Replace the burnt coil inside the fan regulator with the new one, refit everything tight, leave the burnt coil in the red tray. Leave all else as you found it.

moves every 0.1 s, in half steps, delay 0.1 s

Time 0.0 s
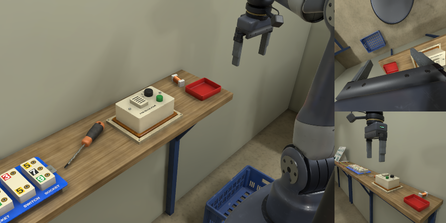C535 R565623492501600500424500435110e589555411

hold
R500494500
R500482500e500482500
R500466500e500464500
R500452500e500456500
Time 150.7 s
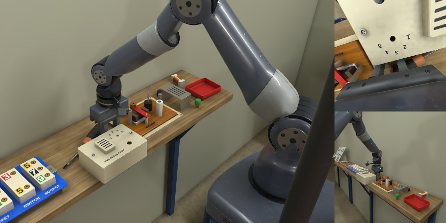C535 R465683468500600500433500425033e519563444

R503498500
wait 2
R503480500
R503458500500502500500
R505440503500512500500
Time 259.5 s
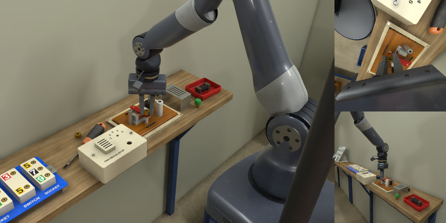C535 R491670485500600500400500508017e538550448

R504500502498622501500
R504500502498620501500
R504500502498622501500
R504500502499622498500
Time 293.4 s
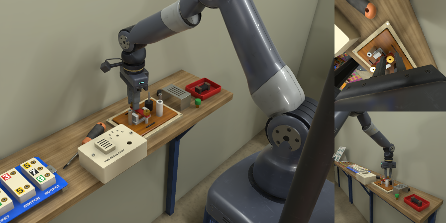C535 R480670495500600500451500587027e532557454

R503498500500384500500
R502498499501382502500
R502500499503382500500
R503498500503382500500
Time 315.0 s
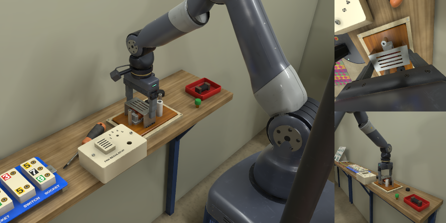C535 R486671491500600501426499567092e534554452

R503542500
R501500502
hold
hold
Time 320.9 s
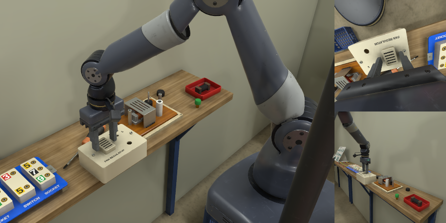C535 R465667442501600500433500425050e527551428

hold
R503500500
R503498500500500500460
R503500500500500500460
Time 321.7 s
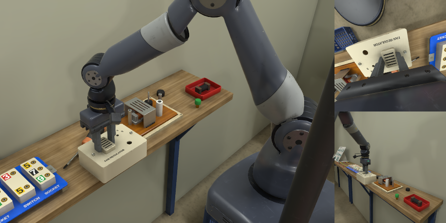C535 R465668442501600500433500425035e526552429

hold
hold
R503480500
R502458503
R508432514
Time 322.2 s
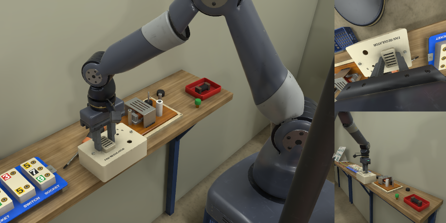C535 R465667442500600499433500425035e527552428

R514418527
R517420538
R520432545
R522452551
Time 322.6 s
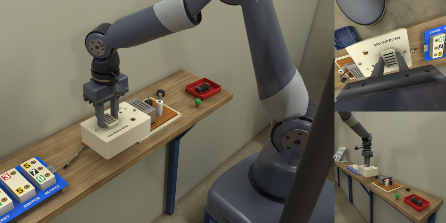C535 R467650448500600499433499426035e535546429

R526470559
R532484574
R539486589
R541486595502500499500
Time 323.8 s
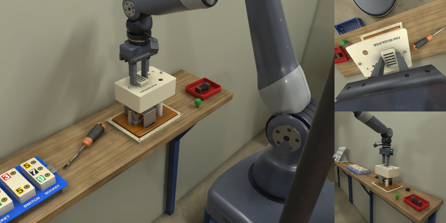C535 R485645490501600499433500425035e544546444

hold
R503498500
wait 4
R502516499
R502534499
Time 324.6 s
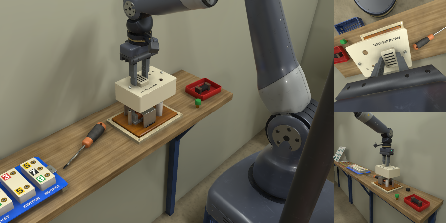C535 R485645491501600499433500426035e544546445

R502550499
R500554500
R502548499
R503532500
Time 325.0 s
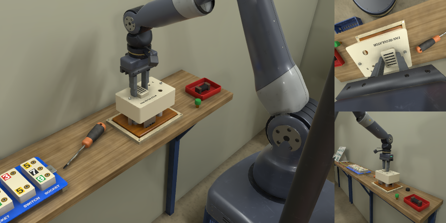C535 R485656491501600499433500425035e540549448

R503516500
R503508500
hold
R502500499
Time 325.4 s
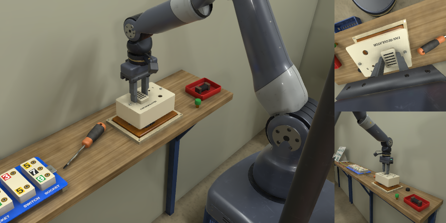C535 R485660491501600499433500425035e538551449

hold
hold
R503498500
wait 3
R502500499
R502502499
R502502499
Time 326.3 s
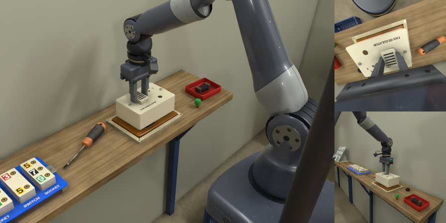C535 R485661491501600499433500425035e538551449

R503502500
R503504500
R503504500
R502502499
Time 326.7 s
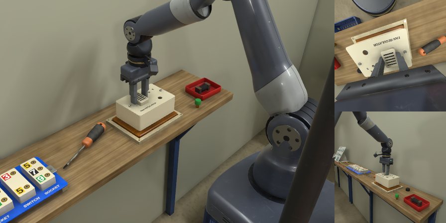C535 R485662491501600499433500425035e538551450

R502502499
hold
hold
hold
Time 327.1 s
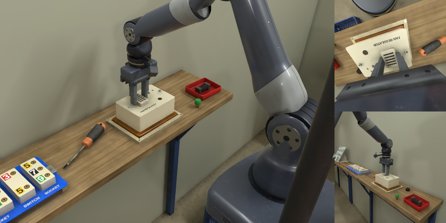C535 R485663491501600499433500425035e537551450

R503496500
R503494500
R503492500
R502490499
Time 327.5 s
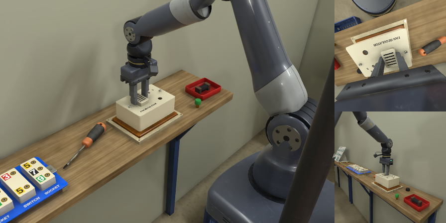C535 R485662491501600499433500425035e537551450

hold
hold
R503498500
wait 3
R503498500
hold
hold
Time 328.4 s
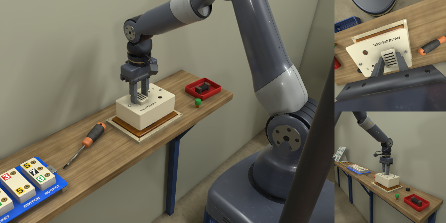C535 R485661491501600499433500425035e538551449

R503500500
R503502500
R503504500
hold
R503502500
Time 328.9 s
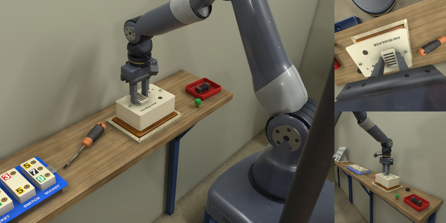C535 R485662491501600499433500425035e538551450

hold
hold
hold
R502500499
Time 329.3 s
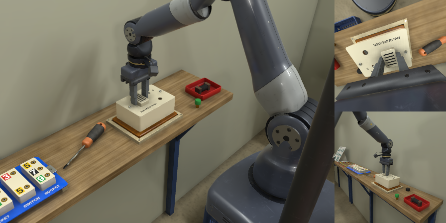C535 R485663491501600499433500425035e537551450

R500500500
R500502500
R500502500
R502504499
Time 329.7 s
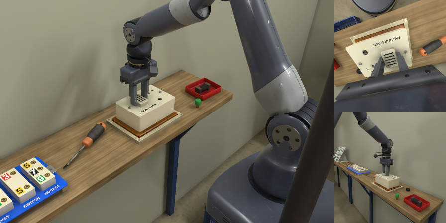C535 R485663491501600499433500425035e537552450

R503504500501500502515
hold
hold
hold
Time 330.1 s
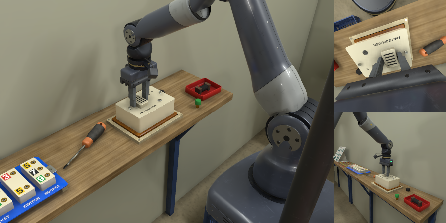C535 R485664491500600500433500425041e537552450

hold
hold
R502482499500500500497
R500464497500502500500
R495460494500510500500
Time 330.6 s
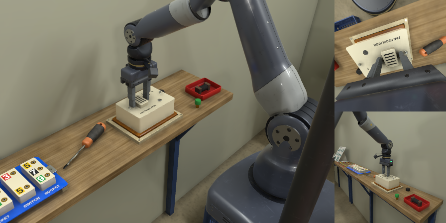C535 R485663491500600500433500425047e537551450

R487466490500518500500
R471478479500536500500
R457492471500552500500
R443506463498566501500
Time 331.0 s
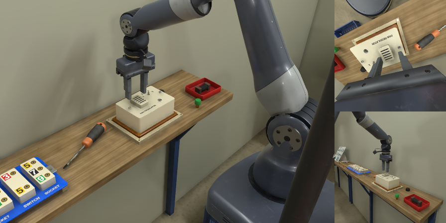C535 R482656490500600500426500433047e538550447

R438512460498574501500
R437524458498576501500
R437532458500578500500
R440540463500572500500
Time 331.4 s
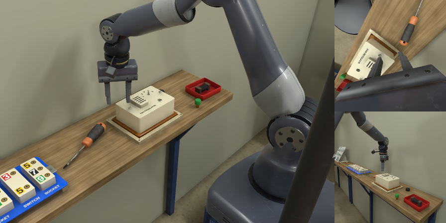C535 R468659481500600500401500484047e530554445

R448544467498564501500
R463538476498548501500
R476524483501532502500
R487512490501518502500
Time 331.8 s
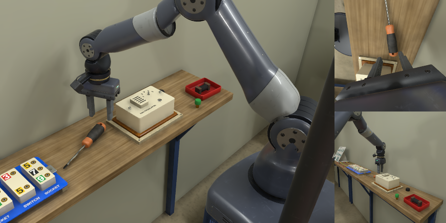C535 R456668474501600500405501530047e520562444

R493506495498510501500
hold
hold
R503498500501500502500
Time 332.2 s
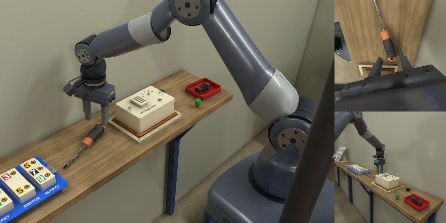C535 R454670472500600500408500539047e518563444

hold
hold
R501516502
R502534503500502500500
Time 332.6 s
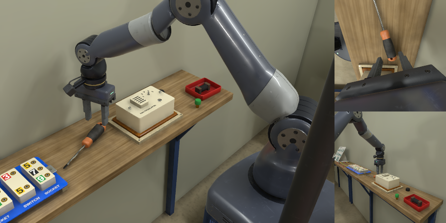C535 R454670472500600500408500539047e518563444

R502546503
R501548502
R501538502
R503522500
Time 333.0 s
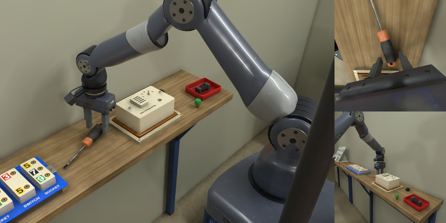C535 R454678473500600500408500540047e515568446

R503510500
hold
hold
R502498499500500500460
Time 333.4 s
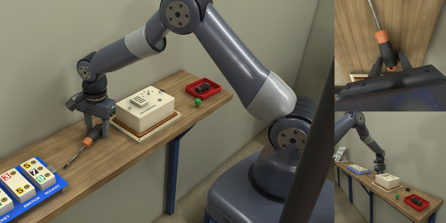C535 R454683473500600500408500540047e514569446

R502498499500500500460
R503498500500500500460
R503498500500500500465
hold
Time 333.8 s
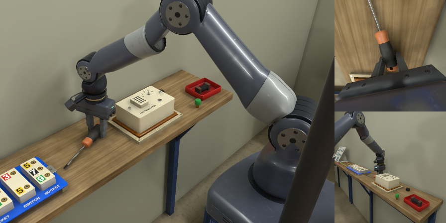C535 R454683473500600500408500540033e514569446

hold
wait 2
R504478499
R506456501
R516434510503500500500
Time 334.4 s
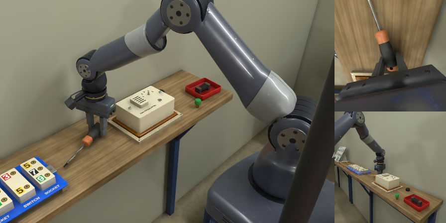C535 R454680473500600500408500540032e514569446

R527420522504502499500
R539414533508506497500
R550420545509506495500
R564438556512508493500
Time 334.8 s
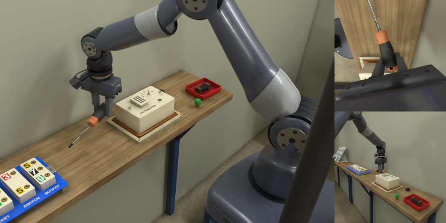C535 R459666477501600504409499541032e522560444

R572454563514508492500
R577462569514510492500
R578464571515510493500
R580464569517510492500
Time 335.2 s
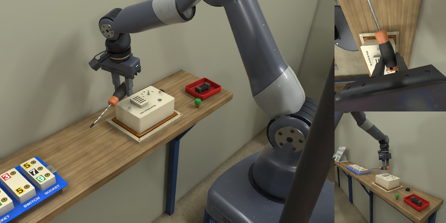C535 R473655490507599513412500547032e532553445

R580462569515510490500
R577464569515508490500
R579464568515508490500
R580464569515510490500
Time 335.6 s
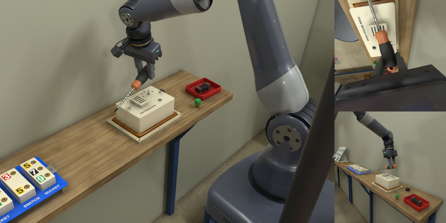C535 R490647505514596523415500552032e540549447

R580464569515510490500
R579466568513510490500
R579468568513510490500
R580476569514510489500
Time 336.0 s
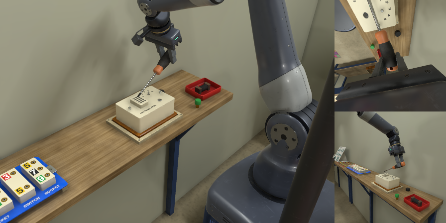C535 R509639522524591533419500559032e547546449

R579486568514508489500
R570492560513508490500
R557498550511508491500
R540516535508504494500
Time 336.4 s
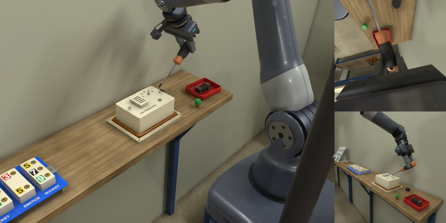C535 R525636536533586539423500564032e551546453

R530536525505502496500
R523556520506502498500
R521572517503504498500
R515568509502502499500
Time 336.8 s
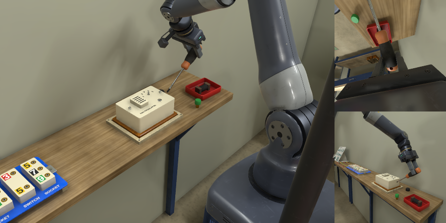C535 R531646541537583542425500566032e550549458

R508556504
R503534500
R502520499500500500500
hold
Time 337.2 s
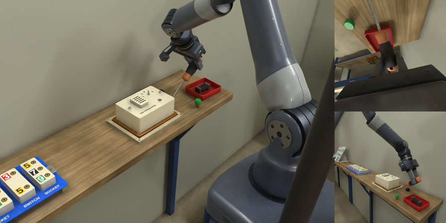C535 R532657542537583542425500567032e548554463

hold
hold
R499500498
R496504495
R497506492
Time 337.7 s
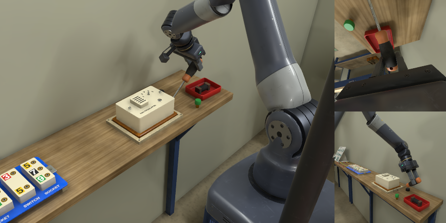C535 R532657542537583542425500567032e547554464

R497506492
R495504494
R494504492
R495506491
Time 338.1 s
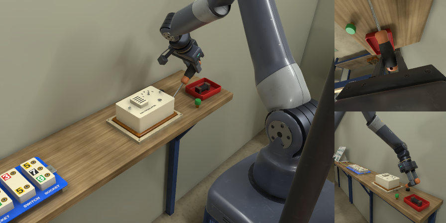C535 R531659541537583542425500567032e546555464

R497506492
R502498499
R503498500
hold
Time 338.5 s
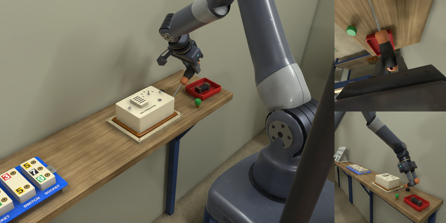C535 R530659541537583542425500567032e546555464

hold
hold
hold
R498492494497500502508
R493482488493500508500
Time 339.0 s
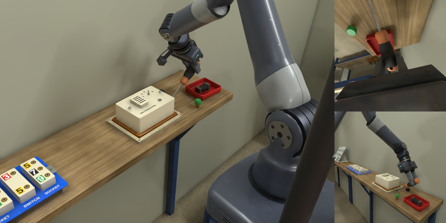C535 R530659541537583542425500566032e546555464

R487474480489500511500
R482468474484500512508
R475464469481500515500
R469462463481500518500
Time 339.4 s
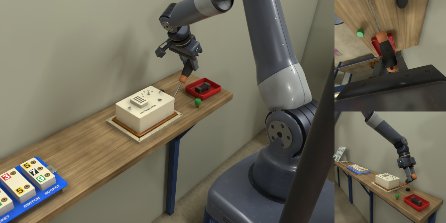C535 R527653536531589534425500567033e548552461

R465464459479500519500
R464468457478500520500
R461472454478500520500
R462478451478500520500
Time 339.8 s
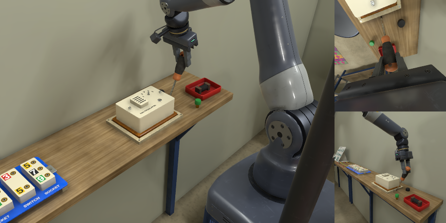C535 R520647529519596522425500567032e551548456

R459482451478500520500
R461486454479500519500
R470492462484498515500
R479498473489500511500
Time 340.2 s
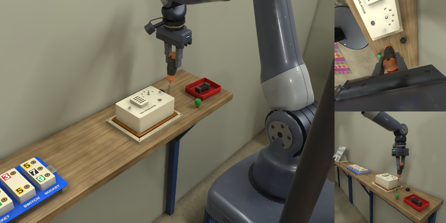C535 R510643518504600505426500567032e552546454

R489500483492500506500
R495500491
R498498494498500501500
R499498496498500501508
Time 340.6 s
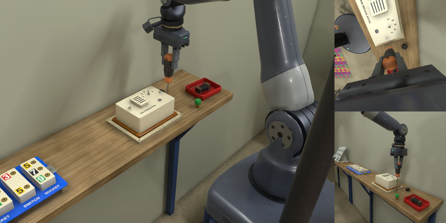C535 R508643515500600500425500567032e552546454

hold
hold
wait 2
R503498500500500500490
R502496499
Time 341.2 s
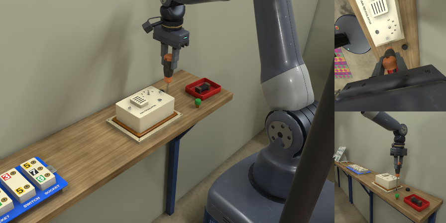C535 R507643515500600500425500567031e552546454

R502480499
R502460499500498500500
R502448499500482500500
R500448497501464502500
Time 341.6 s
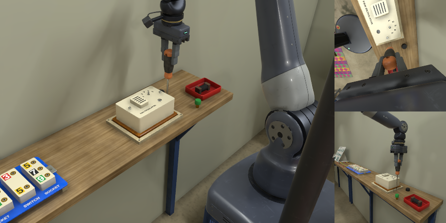C535 R507638515500600500424500565031e553545452

R498450494501436502500
R497454492500412500500
R497458492500400500500
R497460492502394499500
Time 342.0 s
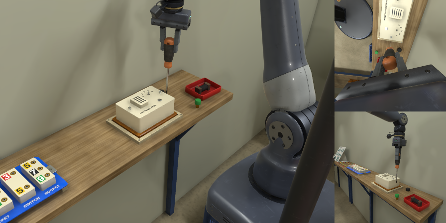C535 R507628514500600500402500518031e555543449

R495468491502392499500
R495476491502388499500
R497484492500388500500
R497486492500388500500
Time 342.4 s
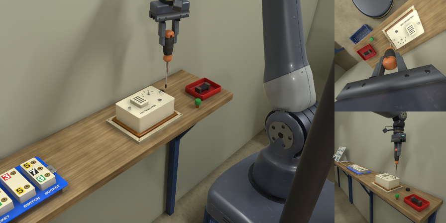C535 R505622512500600500420500440031e556542447

R495486491501392502500
R495486491503392500500
R495488491502392499500
R497488492502390499500
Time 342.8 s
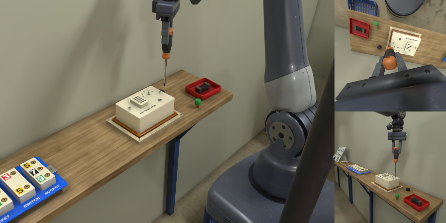C535 R504619510500600500488500401031e556542446

R497486492500390500500
R497486492501390502500
R495488491501390502500
R497488490502394499500
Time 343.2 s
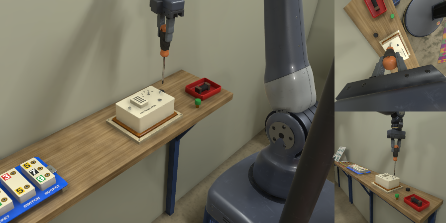C535 R503617509499600500565501424031e556542445

R497488492502402499500
R498488494500412500500
R499492496501434502500
R499494496501458502500
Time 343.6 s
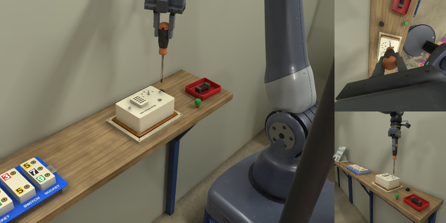C535 R502614507500600500599500483031e556541444

R500496497500476500500
R500496500500486500500
hold
R502498499500498500500
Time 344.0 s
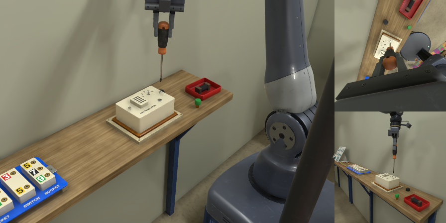C535 R501614507499600500600501500031e556541444

hold
hold
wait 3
R503514500
R504528502
